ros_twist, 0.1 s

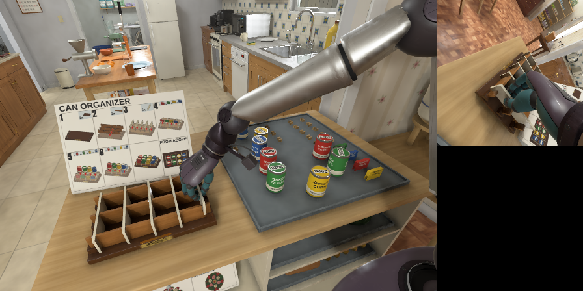R 450 328 84, 22 -2 -98, -26 96 -7, 1, tips 15 38 125, 21 56 125, 4 52 126, -12 49 122, -28 50 109. Base. Camera 32 382 528, 79 -22 -57, -30 -95 -5

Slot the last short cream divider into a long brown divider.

twist: {linear: {x: 0.007, y: -0.001, z: -0.004}, angular: {x: 0.00, y: 0.00, z: 0.00}}
gripper: {position: 0.000}
thumb: {thumb_x: 0.000, thumb_y: 0.000, thumb_z: 0.000}
index: {index_x: 0.000, index_y: 0.000, index_z: 0.000}
middle: {middle_x: 0.000, middle_y: 0.000, middle_z: 0.000}
ring: {ring_x: 0.000, ring_y: 0.000, ring_z: 0.000}
little: {little_x: 0.000, little_y: 0.000, little_z: 0.000}
cmd_vel: {linear: {x: 0.000, y: 0.000}, angular: {z: 0.00}}
